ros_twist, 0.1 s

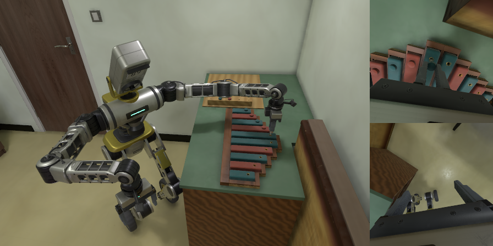R 502 -229 899, 0 0 -100, 0 -100 0, 110. L 493 533 872, 0 0 -100, 71 -71 0, 20. Base. Camera 1030 -365 1652, -66 45 -60, 61 79 -7

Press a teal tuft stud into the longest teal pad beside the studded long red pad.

right_twist: {linear: {x: 0.000, y: 0.000, z: 0.000}, angular: {x: 0.00, y: 0.00, z: 0.00}}
right_gripper: {position: 0.110}
left_twist: {linear: {x: -0.001, y: -0.002, z: -0.005}, angular: {x: 0.00, y: 0.00, z: 0.00}}
left_gripper: {position: 0.000}
cmd_vel: {linear: {x: 0.000, y: 0.000}, angular: {z: 0.00}}
